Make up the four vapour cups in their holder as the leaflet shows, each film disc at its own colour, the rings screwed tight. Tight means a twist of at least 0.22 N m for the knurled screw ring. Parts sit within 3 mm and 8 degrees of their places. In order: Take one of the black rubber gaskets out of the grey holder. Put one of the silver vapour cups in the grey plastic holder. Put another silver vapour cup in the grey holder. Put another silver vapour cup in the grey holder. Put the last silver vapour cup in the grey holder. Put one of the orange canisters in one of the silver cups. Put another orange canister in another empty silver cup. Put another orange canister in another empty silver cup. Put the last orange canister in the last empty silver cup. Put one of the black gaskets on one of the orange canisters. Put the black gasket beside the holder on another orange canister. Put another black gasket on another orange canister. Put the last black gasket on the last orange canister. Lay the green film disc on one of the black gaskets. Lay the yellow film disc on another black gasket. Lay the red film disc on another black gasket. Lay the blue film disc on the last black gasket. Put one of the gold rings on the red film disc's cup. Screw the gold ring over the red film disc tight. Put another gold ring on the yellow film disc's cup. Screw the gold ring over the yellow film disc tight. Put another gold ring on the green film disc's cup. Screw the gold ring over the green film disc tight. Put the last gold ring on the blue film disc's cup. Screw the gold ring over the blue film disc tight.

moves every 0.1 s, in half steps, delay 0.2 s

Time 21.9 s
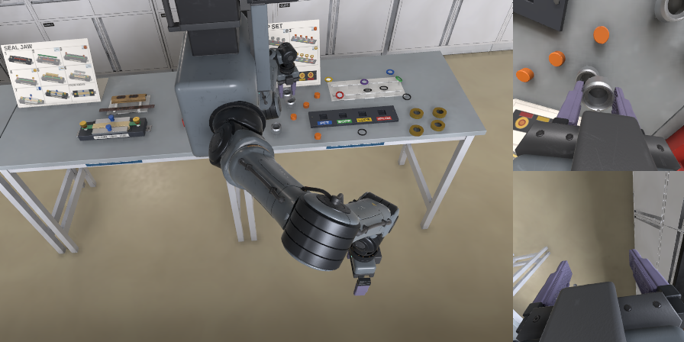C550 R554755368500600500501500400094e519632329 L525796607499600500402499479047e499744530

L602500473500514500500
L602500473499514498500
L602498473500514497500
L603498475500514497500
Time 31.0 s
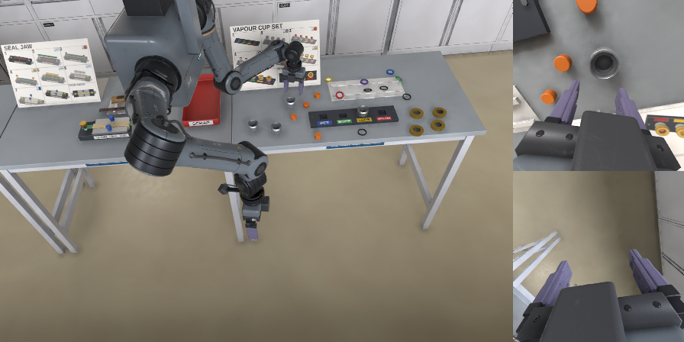C550 R487761416500600500485500401094e446638384 L530804618500600500407500537059e460750577

L494528489
L500516497
hold
hold
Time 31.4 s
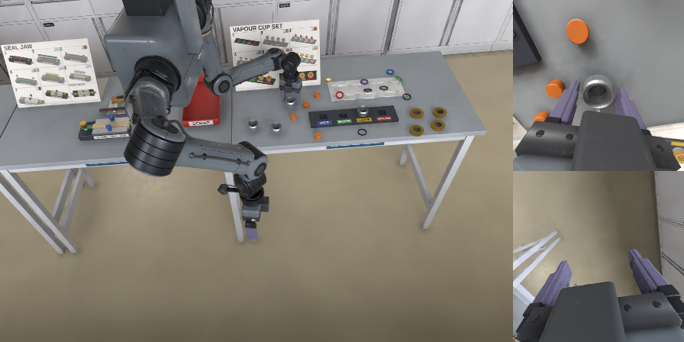C550 R487761416500600500485500401094e446638384 L526811611500600500407500537059e450752581

hold
L501500501500500500483
hold
hold
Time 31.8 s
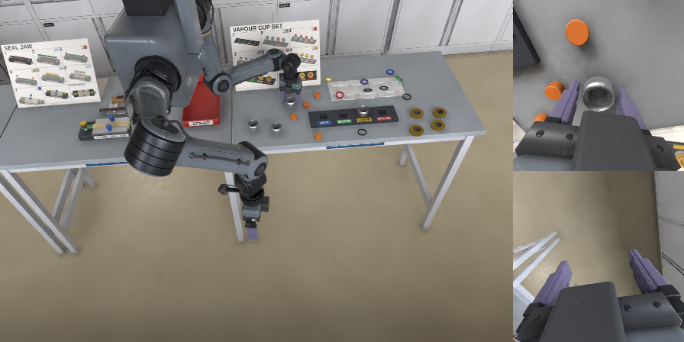C550 R487761416500600500485500401094e446638384 L526812611500600500407500537059e450752582

hold
hold
hold
hold
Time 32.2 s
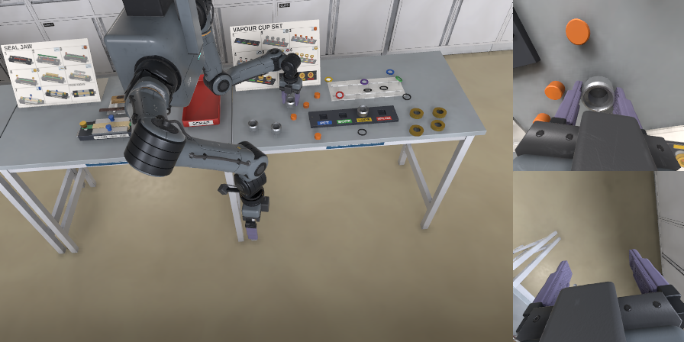C550 R487761416500600500485500401094e446638384 L526812611500600500407500537047e450752582

hold
L500496500500500500493
L507478496500498500504
L521460490500494500500
L551454477500492500500
L578458467500490500500
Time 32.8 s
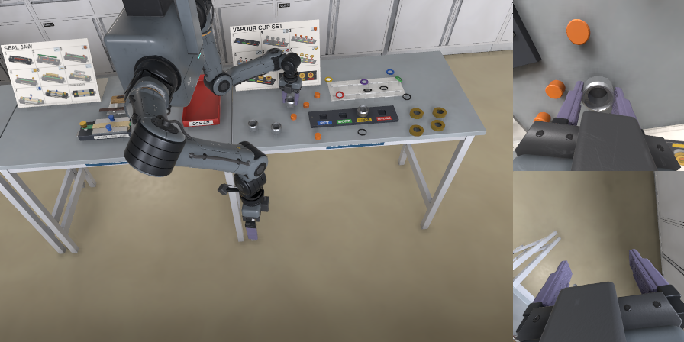C550 R487761416500600500485500401094e446638384 L527809610500600500407500536047e453751578

L593470460500490500500
L599482457500490500500
L600490456500488500500
L600496456500488500500
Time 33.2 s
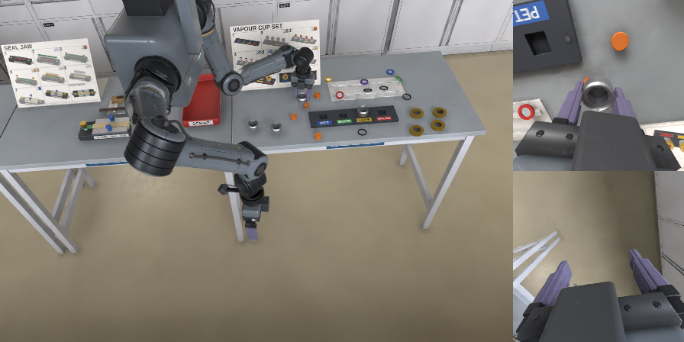C550 R487761415500600500485500401094e446638384 L542802604500600500405500530047e463749578

L600500456499490499500
L599502457500490497500
L593506457500490497500
L583510462499490499500
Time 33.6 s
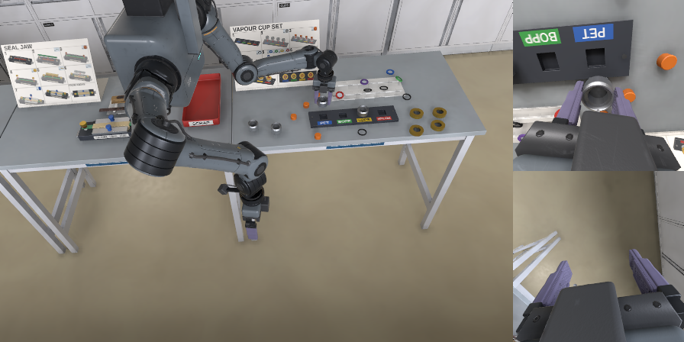C550 R487761416500600500485500401094e446638384 L564801595499600500402499522047e480743587

L561516473499490499500
L538518484500492497500
L516512493
hold
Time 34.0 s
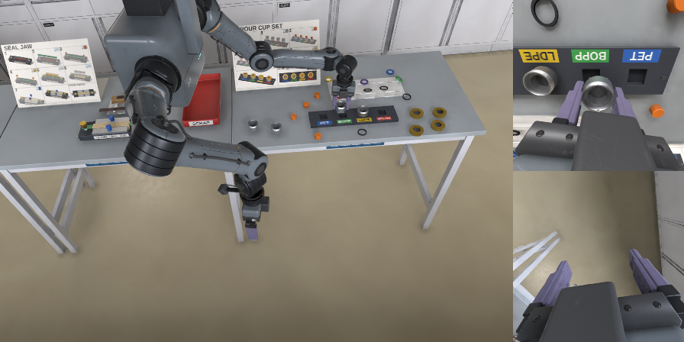C550 R487761415500600500485500401094e446638384 L581803587499600500401499514047e496731591

L501500499
hold
hold
hold
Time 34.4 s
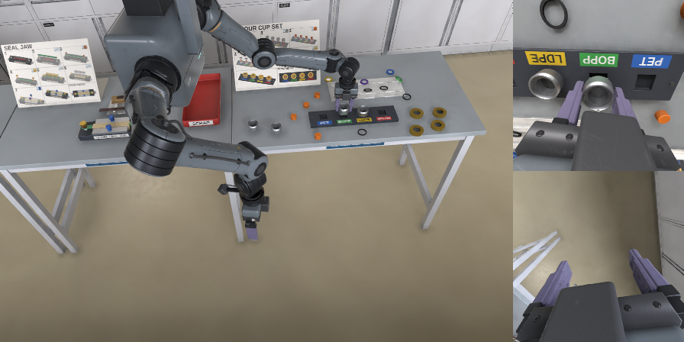C550 R487761416500600500485500401094e446638384 L584805587500600500401500513047e498729591

hold
L500510500
L500520500
L501524501
L501524501
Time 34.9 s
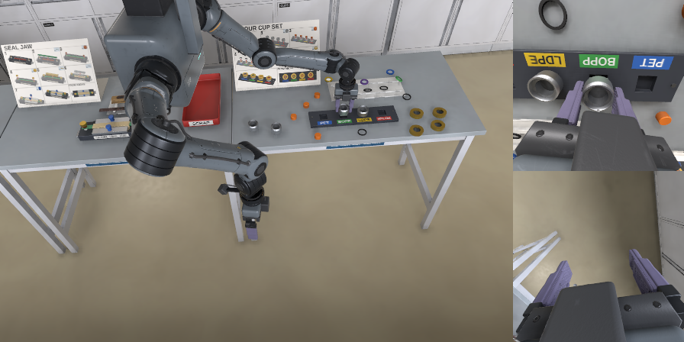C550 R487761416500600500485500401094e446638384 L583806586500600500401500513047e498729591

L501518501500500500500
L499510501
hold
hold
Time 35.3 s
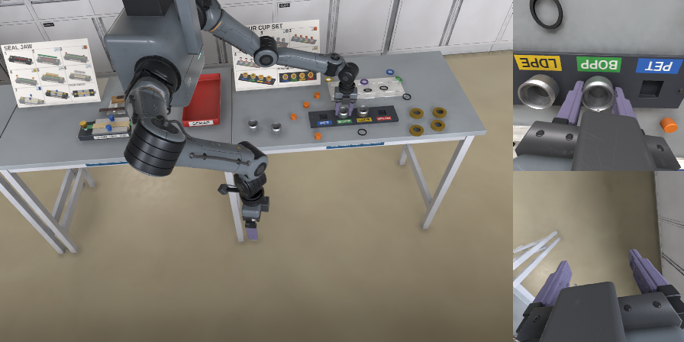C550 R487761416500600500485500401094e446638384 L584811587500600500401500513047e500727591

L500502500500500500514
L500502500500500500512
hold
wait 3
L500500500
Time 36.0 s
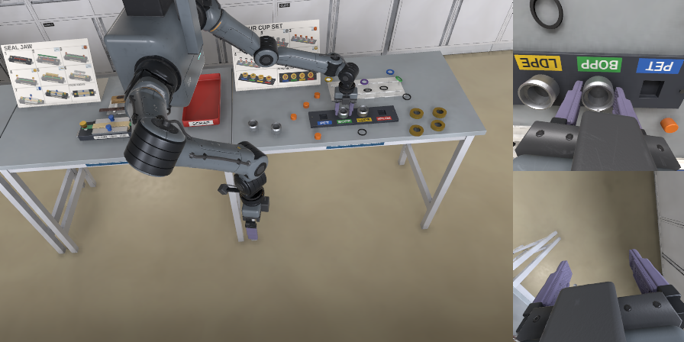C550 R487761416500600500485500401094e446638384 L584811587500600500401500513057e500727591

hold
hold
Le497504494
Le491510489
Le489514483
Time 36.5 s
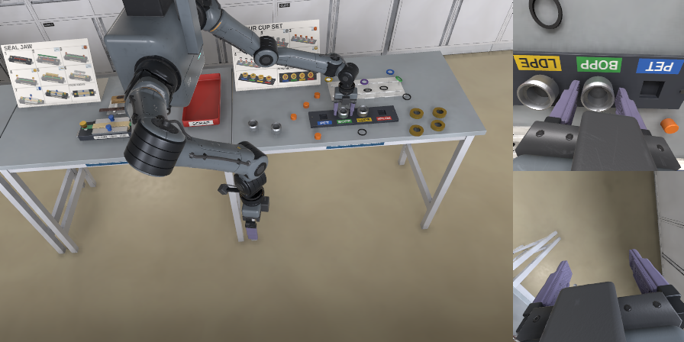C550 R487761416500600500485500401094e446638384 L584811587500600500401500513059e500727591

Le489514483
Le491512483
L500496500e493512484
L500476500501494501500e487512487
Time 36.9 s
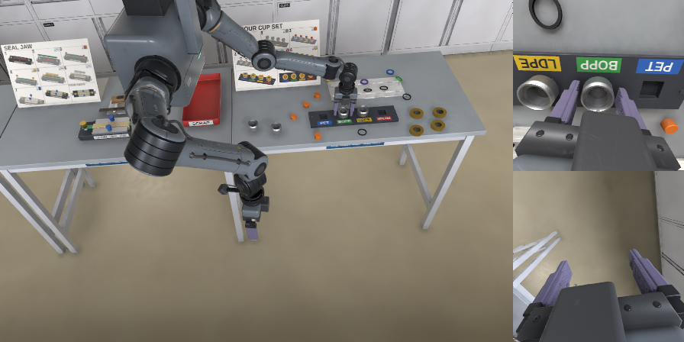C550 R487761415500600500485500401094e446638384 L584811587500600499401500513059e498730588

L497452500500488500500
L486432500500484500500
L463430500501482501500
L431458499501482501500
